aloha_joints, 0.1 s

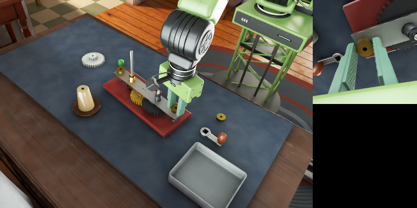R joints -9 44 94 0 42 -166, 905 131 74, 0 0 -100, -9 -100 0, 26. Torso joints 583. Camera 1302 413 606, -51 -46 -73, -71 71 5
[-0.153, 0.769, 1.639, 0.002, 0.734, -2.903, 0.25, 0.583]

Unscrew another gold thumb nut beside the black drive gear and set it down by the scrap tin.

[-0.154, 0.755, 1.629, 0.002, 0.758, -2.885, 0.00, 0.583]
